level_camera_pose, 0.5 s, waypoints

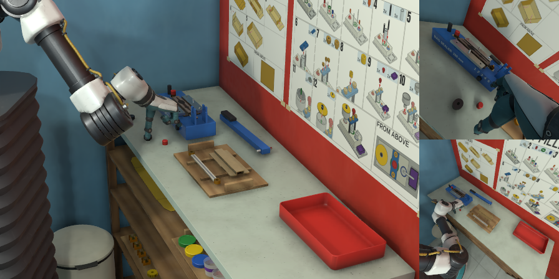R -136 807 1824, 5 99 11, 81 -11 57, 67, tips 15 -9 124, 15 102 125, 6 44 74, -10 40 66, -22 39 60. Base. Camera 859, 0 42 91, 100 0 0
R466702706505599511581489557067t500500500i500500500m500500500r500500500l500500500 B500500500

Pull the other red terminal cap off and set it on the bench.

R466699709503599514582489556056t500511501i500492501
